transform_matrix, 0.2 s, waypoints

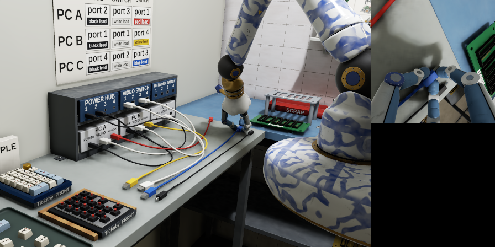R 433 -252 20, 3 -53 -85, -83 -48 27, 15, tips 0 -15 147, 14 7 146, -13 8 147. Base. Camera -35 862 383, 50 -82 -29, -84 -54 6
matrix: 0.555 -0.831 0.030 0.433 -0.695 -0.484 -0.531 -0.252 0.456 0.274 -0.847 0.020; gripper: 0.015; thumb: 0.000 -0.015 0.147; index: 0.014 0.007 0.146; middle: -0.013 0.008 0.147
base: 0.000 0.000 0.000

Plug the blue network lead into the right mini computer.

matrix: 0.549 -0.835 0.041 0.435 -0.595 -0.425 -0.682 -0.250 0.587 0.350 -0.730 0.023; gripper: 0.001; thumb: 0.000 -0.012 0.146; index: 0.013 0.007 0.146; middle: -0.010 0.006 0.145
